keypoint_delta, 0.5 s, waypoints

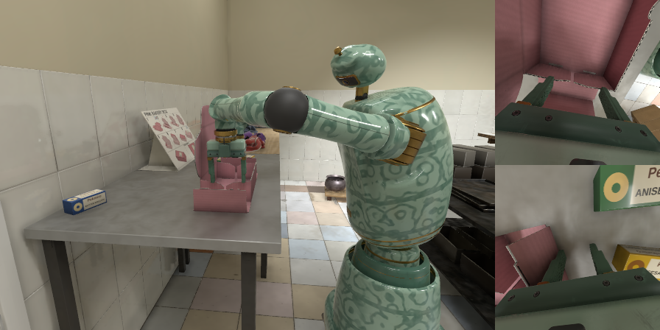R -57 314 1185, -6 100 2, 10 -1 100, 46. L -60 250 815, 3 100 0, 99 -3 -10, 86. Base. Camera 1131, 0 25 97, 100 0 0

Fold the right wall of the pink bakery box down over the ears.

R505472520483464420478510423 L496513500509497498500501498 B500500500
